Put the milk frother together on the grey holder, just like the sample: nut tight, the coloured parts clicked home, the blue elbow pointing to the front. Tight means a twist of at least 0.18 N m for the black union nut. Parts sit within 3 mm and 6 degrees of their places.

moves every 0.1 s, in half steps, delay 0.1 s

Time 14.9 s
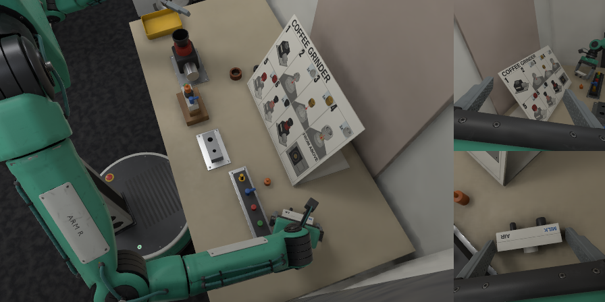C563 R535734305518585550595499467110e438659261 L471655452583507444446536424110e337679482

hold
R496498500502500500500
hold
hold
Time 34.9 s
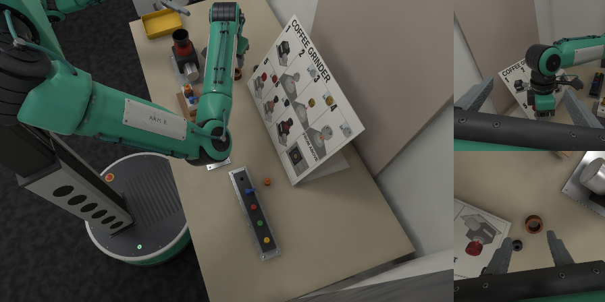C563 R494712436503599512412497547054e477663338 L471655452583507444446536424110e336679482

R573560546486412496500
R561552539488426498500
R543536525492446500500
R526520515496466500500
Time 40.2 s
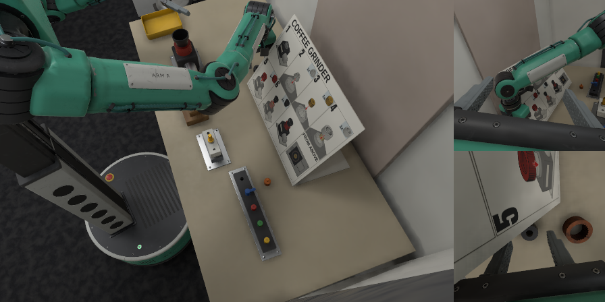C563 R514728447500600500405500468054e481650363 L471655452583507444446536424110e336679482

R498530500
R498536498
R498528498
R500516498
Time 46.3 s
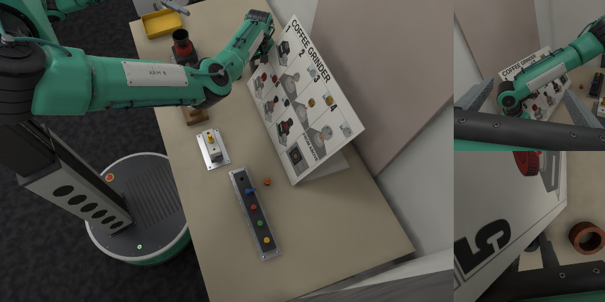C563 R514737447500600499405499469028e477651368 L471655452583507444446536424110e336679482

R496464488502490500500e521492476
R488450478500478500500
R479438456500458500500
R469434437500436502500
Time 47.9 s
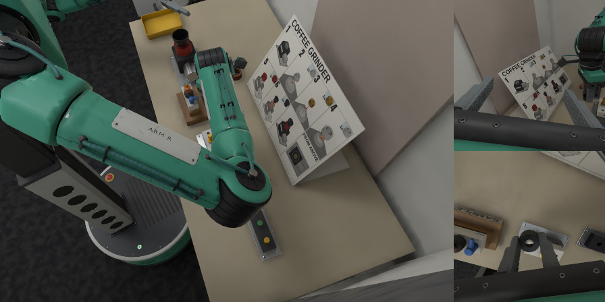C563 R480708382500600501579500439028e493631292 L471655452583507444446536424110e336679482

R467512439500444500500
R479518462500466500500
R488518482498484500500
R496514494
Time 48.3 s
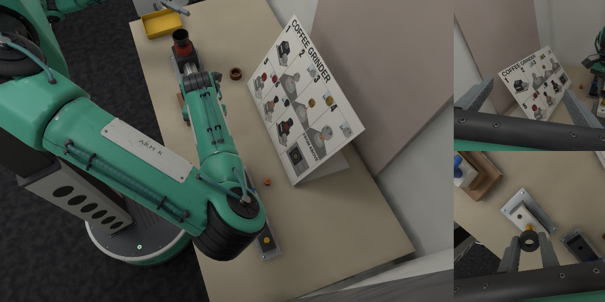C563 R473710367500600502598501478028e490626281 L471655452583507444446536424110e337679482

hold
hold
R496498500
hold
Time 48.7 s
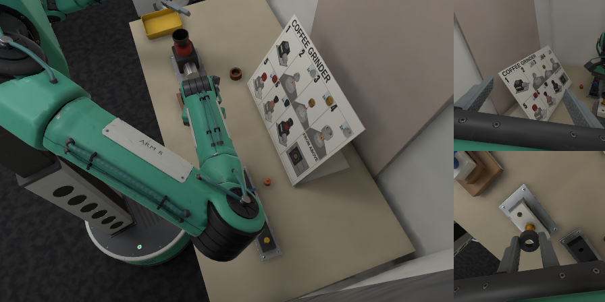C563 R473712367500600501598500480028e490627281 L471655452583507444446536424110e337679482

hold
hold
R498500502
hold
R498500502
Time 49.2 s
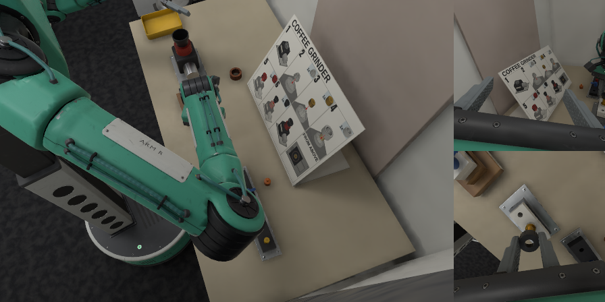C563 R472712367500600501598500480028e490627281 L471655452583507444446536424110e337679482

hold
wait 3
R502500500498500500500
R502502500
R502506500
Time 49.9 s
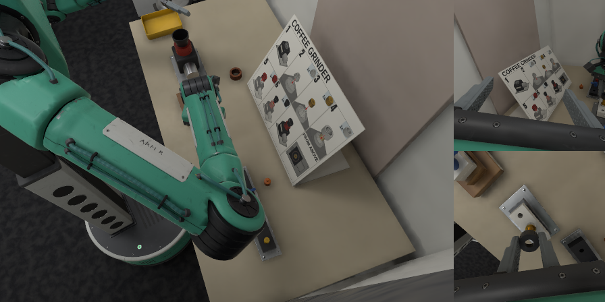C563 R473712367500600500598500480028e490627282 L471655452583507444446536424110e337679482

R500508500
R498510500
R496510500
R498510500
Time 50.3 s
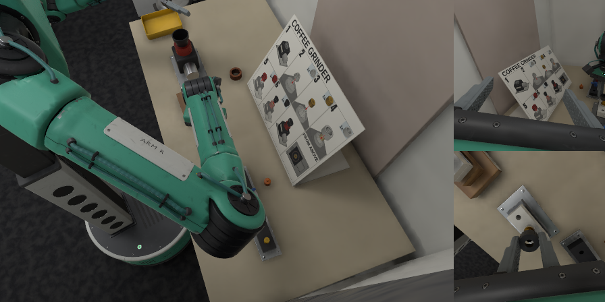C563 R473714367500600500598500480028e490628282 L471655452583507444446536424110e337679482

R498508500
R498508500
R498510498
R498510498
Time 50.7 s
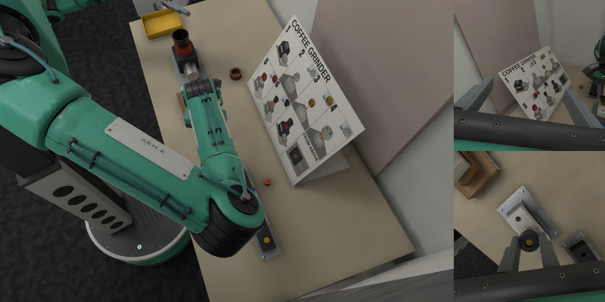C563 R473717367500600500598500480028e490629283 L471655452583507444446536424110e336679482

R498510500
R498508502
R498508502
R498510500
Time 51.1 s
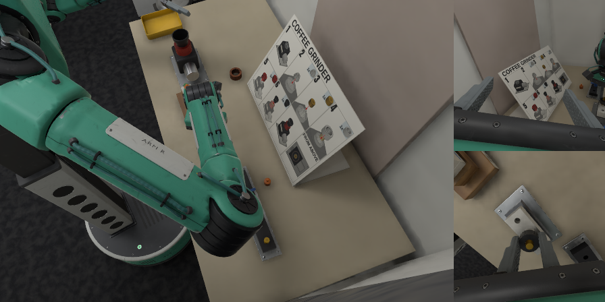C563 R473719367500600500598500480028e489630283 L471655452583507444446536424110e336679482

R498510500
R498508500
hold
R496504500
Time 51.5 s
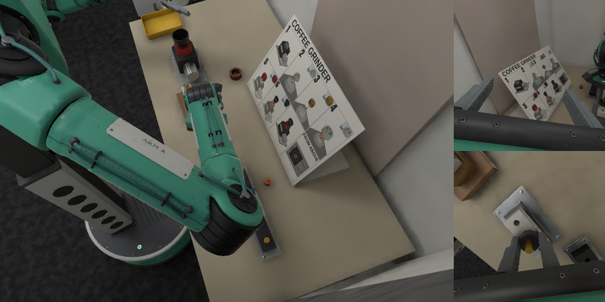C563 R473721367500600500598500480028e489631284 L471655452583507444446536424110e337679482

hold
hold
R498500500500524500500
R498498500500554500500
R498498500500584500500
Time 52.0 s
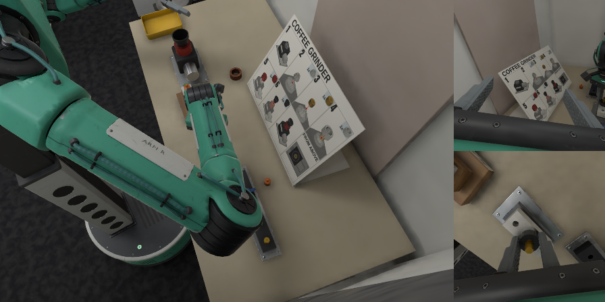C563 R473721367500600499595500468028e489631283 L471655452583507444446536424110e337679482

R496498500500606500500
R498498500500616500500
R498498500500618500500
R498498500500618500500
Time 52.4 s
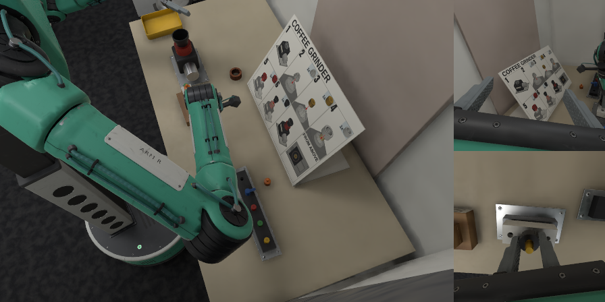C563 R473721367500600499544499410028e485636281 L471655452583507444446536424110e337679482

R498498500500618500500e480522492
R498498500500618500500
R498498500500620500500
R498498500502618500500
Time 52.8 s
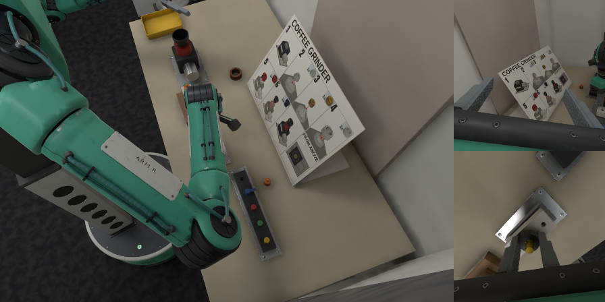C563 R473721367500600499459499409028e480642279 L471655452583507444446536424110e336679482

R498498500502618500500
R498498500500618500500
R498498500500618500500
R498498500500618500500e474528499
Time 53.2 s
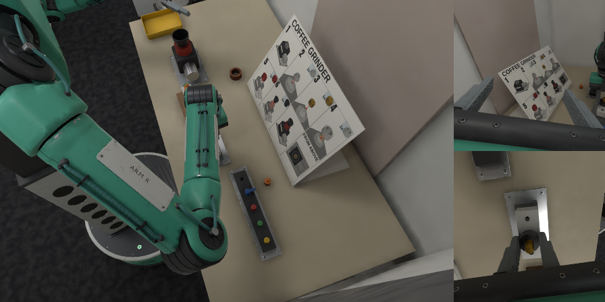C563 R473721367500600499403500474028e474648277 L471655452583507444446536424110e336679482

R498498500500620500500
R498498500502618500500
R498498500502618500500
R498498500502620500500
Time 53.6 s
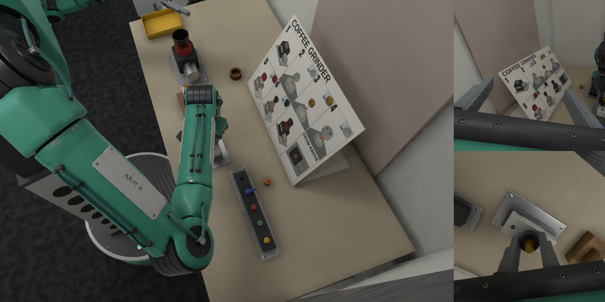C563 R473721367500600499419500559028e467654276 L471655452583507444446536424110e337679482

R498498500500618500500
R498498502500618500500
R498500502500618500500e450538511
R498500500502618500500
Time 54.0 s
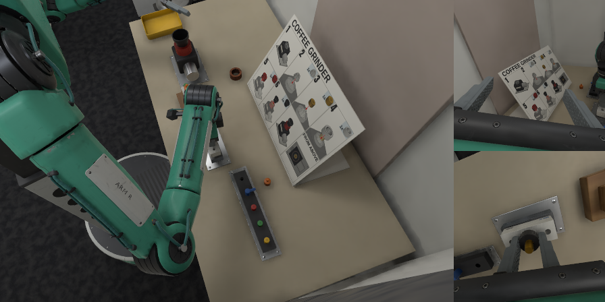C563 R473721367500600499495501600028e456663277 L471655452583507444446536424110e337679482

R500498500502618500500
R500498500502620500500
R500498502500620498500e431548531
R500498502500618498500
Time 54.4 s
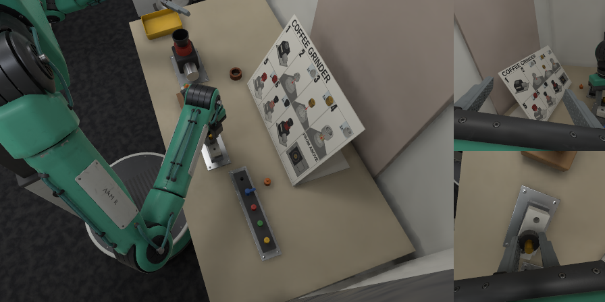C563 R473721367499600500574501567028e443672281 L471655452583507444446536424110e336679482

R500498500500618498500
R500498500502618498500e417542552
R500498500502612498500
R502498500500588498500e420536572
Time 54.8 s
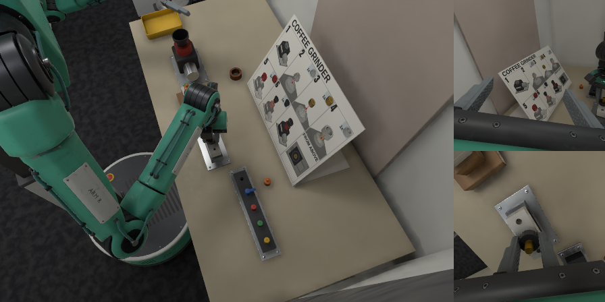C563 R473721367499600500599501486028e426682290 L471655452583507444446536424110e337679482

R502498502500562498500e422530580
R502498502500540498500e434522573
R502496500500526498500e451514559
R502496500500514498500
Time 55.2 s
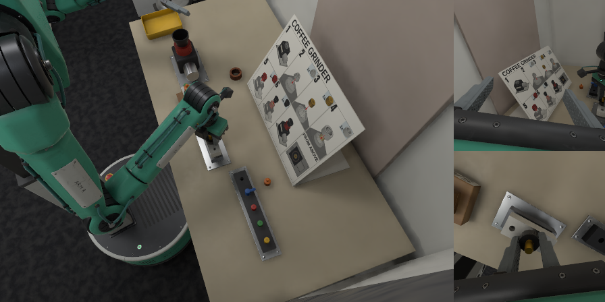C563 R473722367499600499583501444028e407689308 L471655452583507444446536424110e337679482

hold
hold
R502498500500500498515
R502498500500500498513
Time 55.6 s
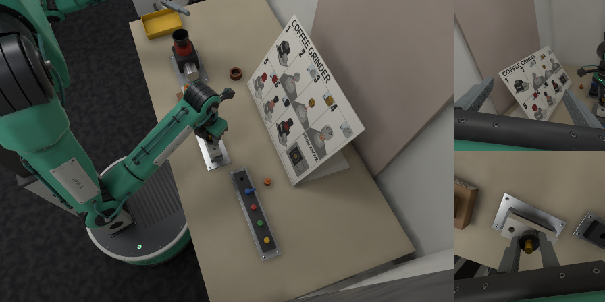C563 R473722367499600499581500442030e406689309 L471655452583507444446536424110e337679482

hold
R498498500
hold
R500498500502496498500e494500506
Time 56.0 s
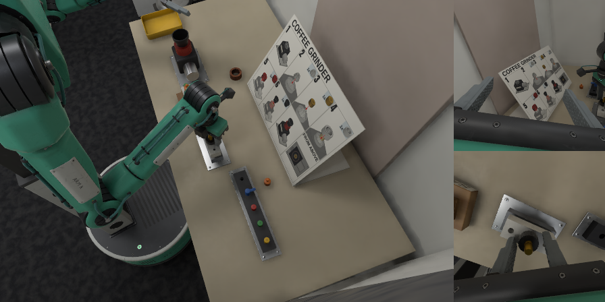C563 R473721367499600499581500442041e406689309 L471655452583507444446536424110e337679482

R502498500502492498500e490502512
R500498500502474498500e498500504
R500500500500450498500e529494465
R500500500498420498500e565484431
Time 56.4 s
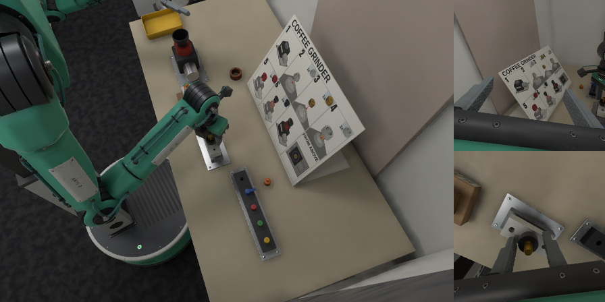C563 R473721368501600500591499459041e407688307 L471655453583507444446536424110e337679482

R500500498498394498500
R498500496498384500500e588470420
R498498498500382500500
R496498500500380500500
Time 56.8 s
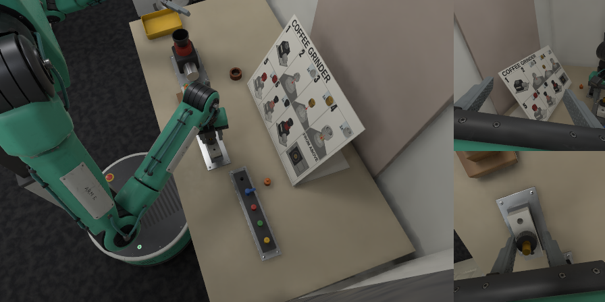C563 R474722367501600499596499529041e420684294 L471655452583507444446536424110e337679482

R496498500498380500500
R498498500498382500500
R498500498498382500500e585450462
R496500498498382500500
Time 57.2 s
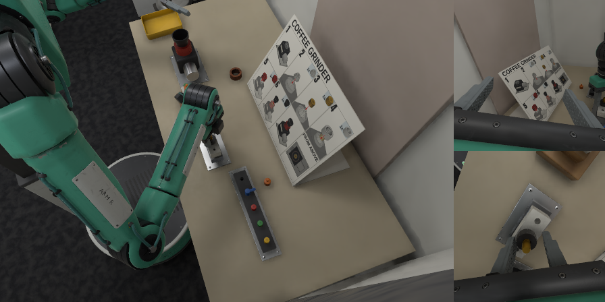C563 R474721368501600500538500593041e438675283 L471655452583507444446536424110e337679482

R498498498500382500500
R498498500500382500500
R496498500498382500500
R496498500498382500500e544466495
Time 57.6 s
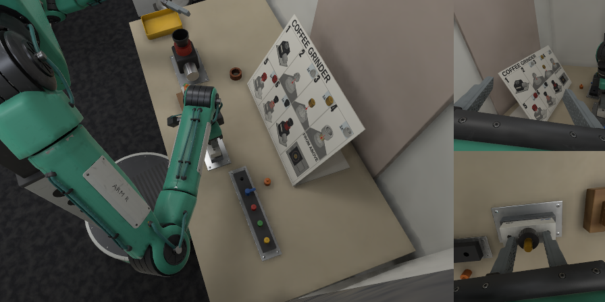C563 R474722367501600500452500588041e453665277 L471655452583507444446536424110e337679482

R498498500498382500500
R498498500498382498500
R498498498498382498500
R498498498500382500500
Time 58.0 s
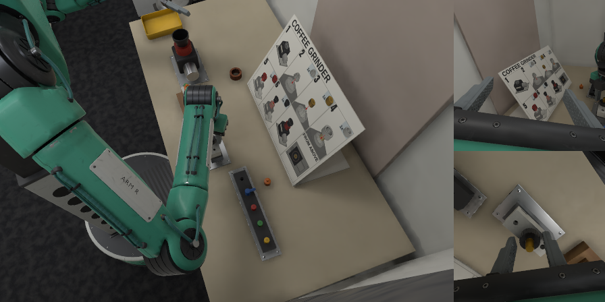C563 R474721368501600500402501518041e463657276 L471655452583507444446536424110e336679482

R498498500498382500500
R498498500498382498500
R498498500500382498500
R498498498500382498500
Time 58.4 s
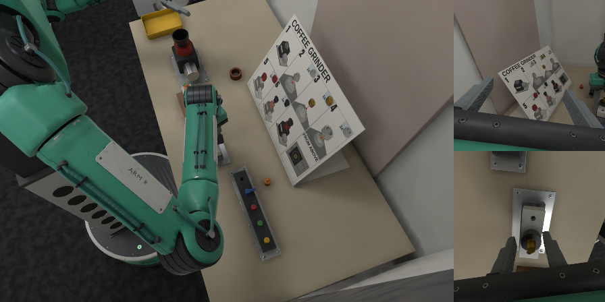C563 R474722368501600500431501427041e473648277 L471655452583507444446536424110e336679482

R498498498498382498500
R496498500498382498500
R498498500498382500500
R498498500498380500500
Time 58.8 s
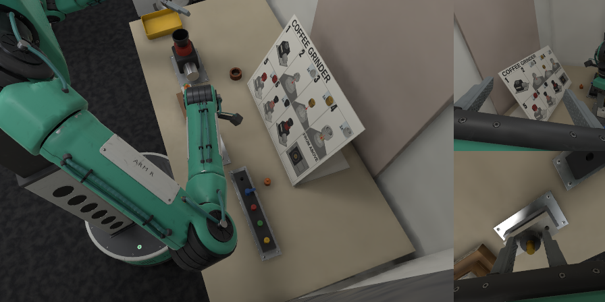C563 R474722367501600500502500400041e478643278 L471655452583507444446536424110e336679482

R498498498498382498500
R498498500500382498500
R498498500500386500500
R498498500498412500500e524474513
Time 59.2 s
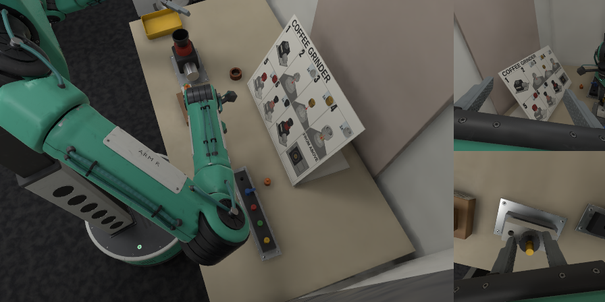C563 R474721368501600500578500438041e484637280 L471655452583507444446536424110e336679482

R498498498498440498500
R498498500500460500500
R498498500500472500500
R498498500500486500500
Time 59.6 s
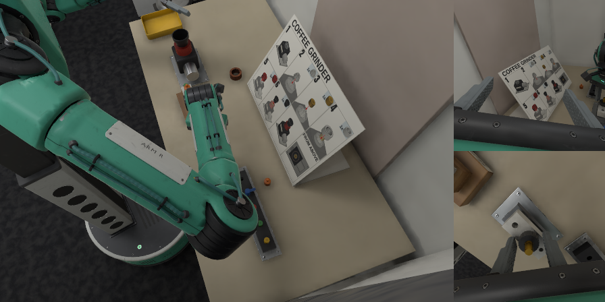C563 R474721367501600500597500476041e487633282 L471655452583507444446536424110e336679482

hold
hold
R498500500500500500460
hold
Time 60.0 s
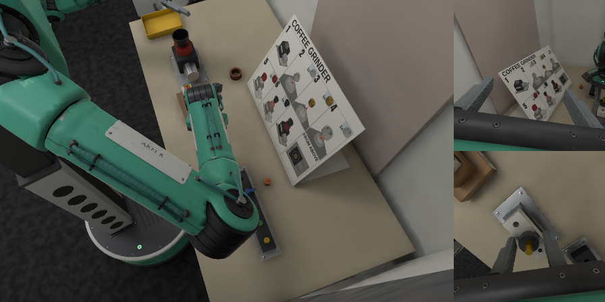C563 R474721368500600500598500480038e487633283 L471655452583507444446536424110e336679482

hold
hold
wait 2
R496498498500526500500
R496500498500554502500
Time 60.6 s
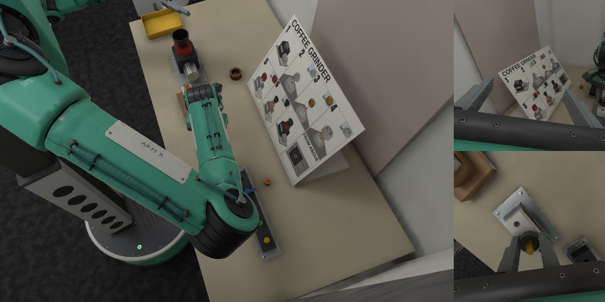C563 R474721368501600500596499473029e487633282 L471655452583507444446536424110e336679482

R496500498500584502500
R496500498500606502500
R496500498502616502500
R494500498502618502500
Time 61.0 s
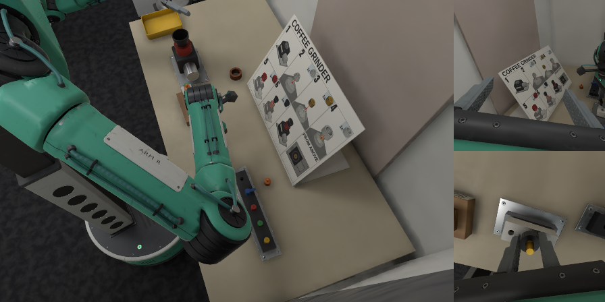C563 R474721367500600500554500416029e483638280 L471655452583507444446536424110e336679482

R494500500502618502500
R494500500500620502500
R496500502502620502500
R496500502502618502500
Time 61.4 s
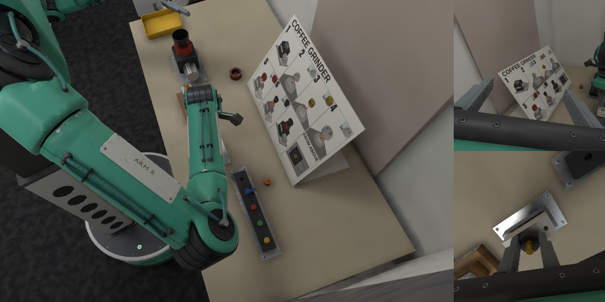C563 R474721367500600499479499402029e479643278 L471655452583507444446536424110e336679482

R496500502502618502500e476526495
R496500502502618502500
R498500502502618502500
R498500502502618500500
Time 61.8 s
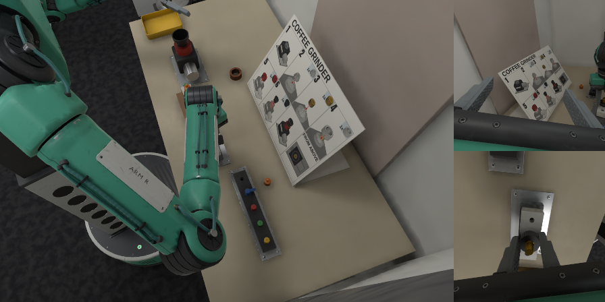C563 R473722367499600499407499464029e471650277 L471655452583507444446536424110e337679482

R498500502502618500500
R498500502502620500500
R500498502502620500500
R500498502502618500500
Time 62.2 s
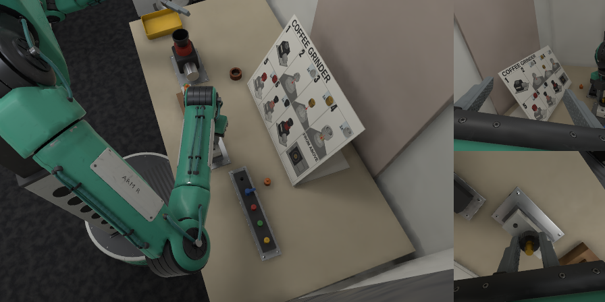C563 R473722367500600500408500540029e465655276 L471655452583507444446536424110e337679482

R500498502502618500500
R500498502500618500500e452540511
R500498502500620500500
R500498500502620500500
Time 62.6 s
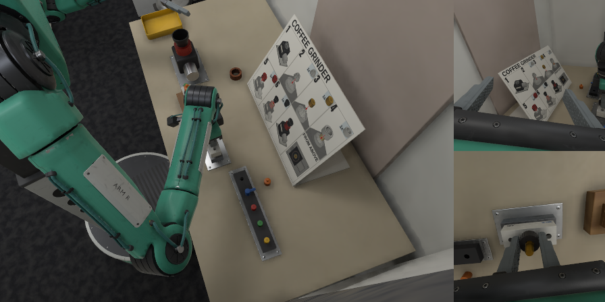C563 R473722367499600499473500596029e455664277 L471655452583507444446536424110e337679482

R500500500502618498500
R500500500502618500500
R500500500502618500500e429546534
R500500500502618500500
